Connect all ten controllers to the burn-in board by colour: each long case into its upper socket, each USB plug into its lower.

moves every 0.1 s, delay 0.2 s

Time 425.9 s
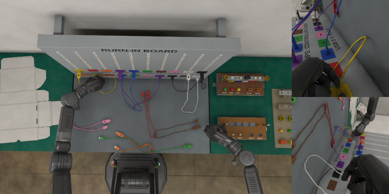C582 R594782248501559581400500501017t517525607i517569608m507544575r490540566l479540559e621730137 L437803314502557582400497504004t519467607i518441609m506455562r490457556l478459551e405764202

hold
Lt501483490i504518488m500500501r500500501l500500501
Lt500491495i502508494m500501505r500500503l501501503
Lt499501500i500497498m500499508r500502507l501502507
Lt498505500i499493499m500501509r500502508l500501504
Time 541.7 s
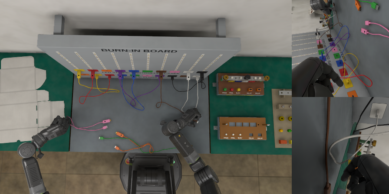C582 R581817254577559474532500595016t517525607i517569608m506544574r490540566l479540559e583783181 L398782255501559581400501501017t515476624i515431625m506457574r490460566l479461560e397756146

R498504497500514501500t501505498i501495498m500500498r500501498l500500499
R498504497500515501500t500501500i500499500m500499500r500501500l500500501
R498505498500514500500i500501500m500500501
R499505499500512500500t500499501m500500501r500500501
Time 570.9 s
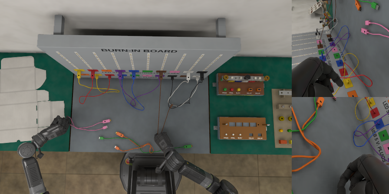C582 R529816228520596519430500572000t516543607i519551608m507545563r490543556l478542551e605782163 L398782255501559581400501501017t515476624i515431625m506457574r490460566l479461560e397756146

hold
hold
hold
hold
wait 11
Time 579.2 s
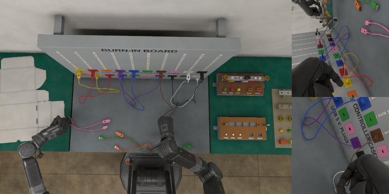C582 R531792248533594511466501594000t516543607i519551608m507545563r490543556l478542551e585781185 L398782255501559581400501501017t515476624i515431625m506457574r490460566l479461560e397756146

R455532493
R460532493
R466529494e478499501
R474525495e487496509
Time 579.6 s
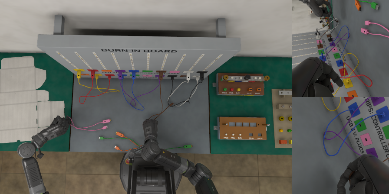C582 R512805245533594512466500594000t516543607i519551608m507545563r490543556l478542551e573783183 L398782255501559581400501501017t515476624i515431625m506457574r490460566l479461560e397756146

R482519497e493494514
R490511499e496496509
R496504500
hold
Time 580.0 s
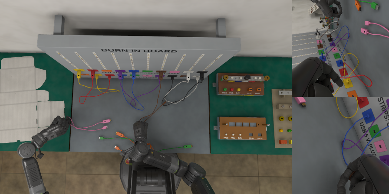C582 R500816242533594512466500594000t516543607i519551608m507545563r490543556l478542551e567782186 L398782255501559581400501501017t515476624i515431625m506457574r490460566l479461560e397756146

hold
hold
hold
hold
hold
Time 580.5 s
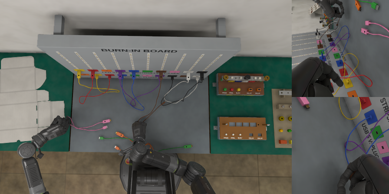C582 R500817242532594512466499594000t516543607i519551608m507545563r490543556l478542551e567782186 L398782255501559581400501501017t515476624i515431625m506457574r490460566l479461560e397756146

hold
hold
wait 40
R506491506e504495511
R511482512e510491521
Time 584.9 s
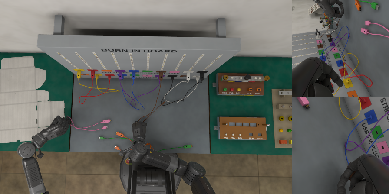C582 R500817242532594512466500594000t516543607i519551608m507545563r490543556l478542551e567782186 L398782255501559581400501501017t515476624i515431625m506457574r490460566l479461560e397756146

R516473518e512489524
R519469521e510489520
R523463526e510488520
R526460529
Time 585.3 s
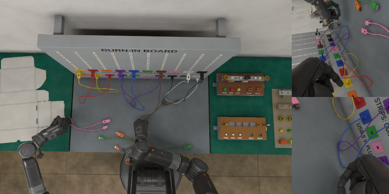C582 R503811246532594512466499594000t516543607i519551608m507545563r490543556l478542551e570779191 L398782255501559581400501501017t515476624i515431625m506457574r490460566l479461560e397756146

R529460531
R532462532
R534465534
R536467534
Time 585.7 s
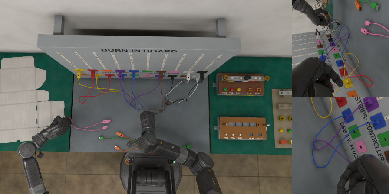C582 R512796257532594512466500594000t516543607i519551608m507545563r490543556l478542551e575774199 L398782255501559581400501501017t515476624i515431625m506457574r490460566l479461560e397756146

R535466533
R534463531e517478522
R528457525e519470527
R523450518500501500500e516467528
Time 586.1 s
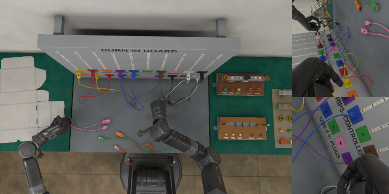C582 R526783270532594512466500594000t516543607i519551608m507545563r490543556l478542551e582768206 L398782255501559581400501501017t515476624i515431625m506457574r490460566l479461560e397756146

R515446506e511465527
R509446497e507466524
R505448491e502470520
R504455489e498476516
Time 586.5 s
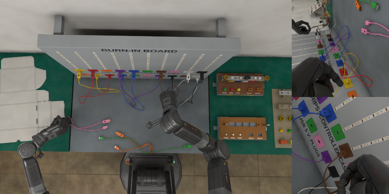C582 R535765278532594511467500594000t516543607i519551608m507545563r490543556l478542551e588757216 L398782255501559581400501501017t515476624i515431625m506457574r490460566l479461560e397756146

R504464488e500479513
R504473489e504479511
R503484493e504485507
R502493497
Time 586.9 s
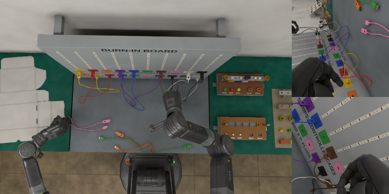C582 R536747274532594512467500594000t516543607i519551608m507545563r490543556l478542551e589746223 L398782255501559581400501501017t515476624i515431625m506457574r490460566l479461560e397756146

hold
hold
hold
hold
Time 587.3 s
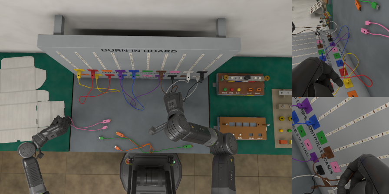C582 R537743272532594511467500594000t516543607i519551608m507545563r490543556l478542551e591742225 L398782255501559581400501501017t515476624i515431625m506457574r490460566l479461560e397756146

hold
hold
hold
hold
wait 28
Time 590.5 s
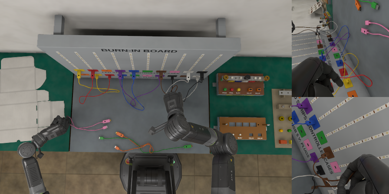C582 R536743272532594511467500594000t516543607i519551608m507545563r490543556l478542551e591742225 L398782255501559581400501501017t515476624i515431625m506457574r490460566l479461560e397756146

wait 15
R505498500500494500500
R509497501500489500500
R512496502500484500500
R512495502500481500500
R511495502500479500500
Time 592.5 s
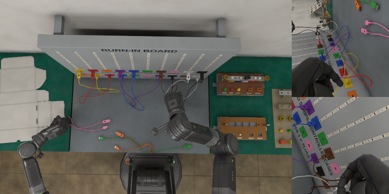C582 R538743273532594514460500592000t516543607i519551608m507545563r490543556l478542551e593743224 L398782255501559581400501501017t515476624i515431625m506457574r490460566l479461560e397756146

R510496501500479500500
R509497501500479500500
R509497501500479501500
R509496502500479501500
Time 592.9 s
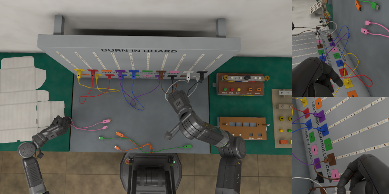C582 R541742274527594521437500578000t516543607i519551608m507545563r490543556l478542551e601743221 L398782255501559581400501501017t515476624i515431625m506457574r490460566l479461560e397756146

R510496502500479501500
R510496501500479500500
R509497501500478500500
R508497501500478500500
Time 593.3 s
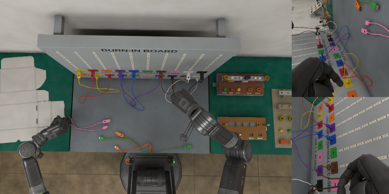C582 R544740275520594528418500557000t516543607i519551608m507545563r490543556l478542551e608742219 L398782255501559581400501501017t515476624i515431625m506457574r490460566l479461560e397756146

R509497502500479500500
R509496501500479500500
R509496501500479500500
R510496502500479500500
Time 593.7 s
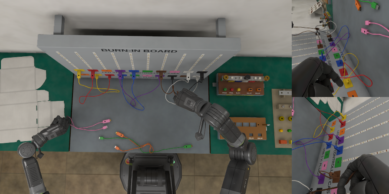C582 R547739276510594533404500528000t516543607i519551608m507545563r490543556l478542551e612741217 L398782255501559581400501501017t515476624i515431625m506457574r490460566l479461560e397756146

R511497502500479500500
R511497502499479500500
R511496502500479500500
R511495502500482500500
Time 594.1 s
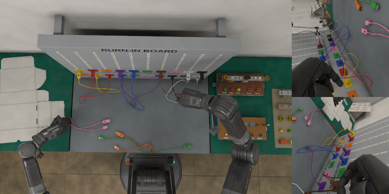C582 R550738277501594534400501503000t516543607i519551608m507545563r490543556l478542551e613739217 L398782255501559581400501501017t515476624i515431625m506457574r490460566l479461560e397756146

R510496501500485500500
R507498500500491500500
hold
hold
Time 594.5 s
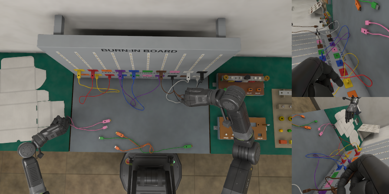C582 R553737278493594533402500478000t516543607i519551608m507545563r490543556l478542551e613736219 L398782255501559581400501501017t515476624i515431625m506457574r490460566l479461560e397756146

hold
hold
hold
hold
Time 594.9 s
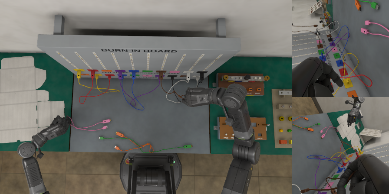C582 R554737278492594533403500475000t516543607i519551608m507545563r490543556l478542551e612736219 L398782255501559581400501501017t515476624i515431625m506457574r490460566l479461560e397756146

hold
hold
hold
hold
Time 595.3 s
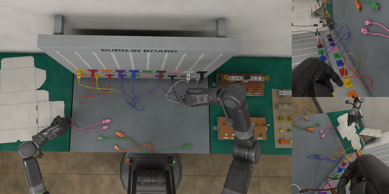C582 R554737278492594533403501475000t516543607i519551608m507545563r490543556l478542551e613736219 L398782255501559581400501501017t515476624i515431625m506457574r490460566l479461560e397756146

hold
hold
hold
hold
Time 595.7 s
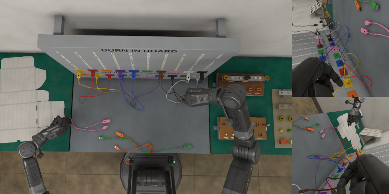C582 R554737278492594533403501475000t516543607i519551608m507545563r490543556l478542551e613736219 L398782255501559581400501501017t515476624i515431625m506457574r490460566l479461560e397756146

hold
hold
hold
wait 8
R502506492500503500500
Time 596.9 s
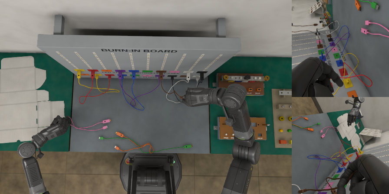C582 R554737278492594533403501475000t516543607i519551608m507545563r490543556l478542551e613736219 L398782255501559581400501501017t515476624i515431625m506457574r490460566l479461560e397756146

R502514483500507500500
R503523475500512500500
R503526471500515501500
R503528469500518501500
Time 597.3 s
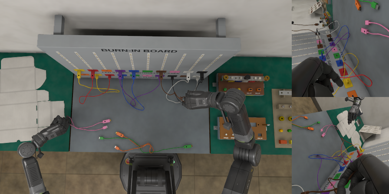C582 R554742273495594534401501483000t516543607i519551608m507545563r490543556l478542551e616741214 L398782255501559581400501501017t515476624i515431625m506457574r490460566l479461560e397756146

R502528469500520500500
R501528471500521500500
R501528472500521500500
R500529475500520500500e507520471
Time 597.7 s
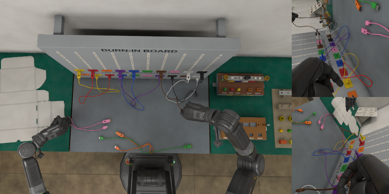C582 R555753261504594534400501509000t516543607i519551608m507545563r490543556l478542551e624750202 L398782255501559581400501501017t515476624i515431625m506457574r490460566l479461560e397756146

R497531477499520500500
R493534480499520500500
R489536483500519501500
R485538488500515501500
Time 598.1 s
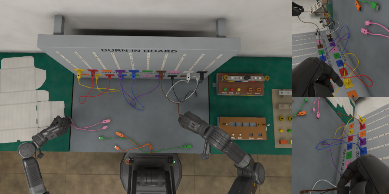C582 R555764252512594532406501533000t516543607i519551608m507545563r490543556l478542551e626756193 L398782255501559581400501501017t515476624i515431625m506457574r490460566l479461560e397756146

R480539493500511500500
R472541495
R464541496
R458539495
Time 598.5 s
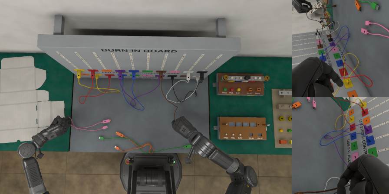C582 R548779248517594529414500550000t516543607i519551608m507545563r490543556l478542551e621765186 L398782255501559581400501501017t515476624i515431625m506457574r490460566l479461560e397756146

R454535494
R452532493
R451530494
R450531494
